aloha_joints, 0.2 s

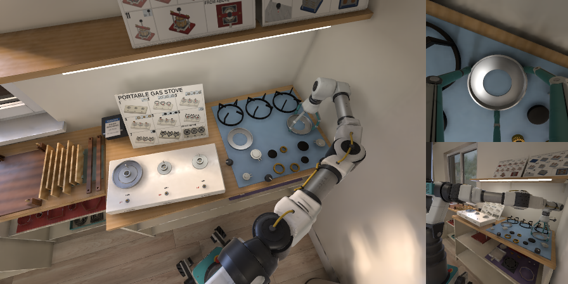R joints 79 93 -81 42 -83 84 -17, 320 -851 821, 0 0 -100, -83 56 0, 134, tips 0 -73 199, 64 38 199, -64 37 199. Torso joints 259. Base. Head -39 60. Camera 130 -56 1766, 38 -31 -87, -63 -77 0
[1.376, 1.619, -1.409, 0.728, -1.453, 1.472, -0.296, 0.77, 0.000, -0.073, 0.199, 0.064, 0.038, 0.199, -0.064, 0.037, 0.199, 0.259, 0.000, 0.000, 0.000, -0.688, 1.051]

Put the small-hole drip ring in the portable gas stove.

[1.411, 1.649, -1.342, 0.810, -1.527, 1.539, -0.238, 0.68, 0.000, -0.055, 0.200, 0.039, 0.023, 0.200, -0.040, 0.022, 0.200, 0.259, 0.000, 0.000, 0.000, -0.687, 1.051]
